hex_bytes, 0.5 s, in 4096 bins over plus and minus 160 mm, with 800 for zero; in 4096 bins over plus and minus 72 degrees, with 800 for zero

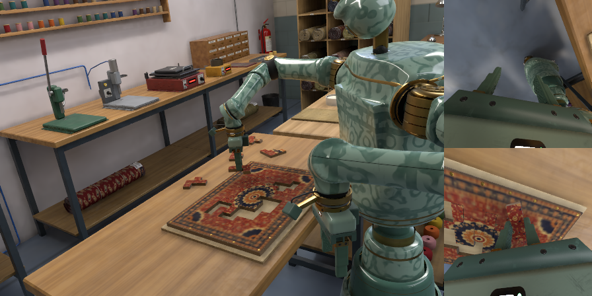R -4 569 1288, 1 100 0, 9 0 100, 26. L 164 497 627, 1 100 0, -8 0 100, 69. Base. Camera 1511, -4 36 93, 99 12 0

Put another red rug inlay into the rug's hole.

A7C27381B7FD80345CFE5800800800800800800601800800800
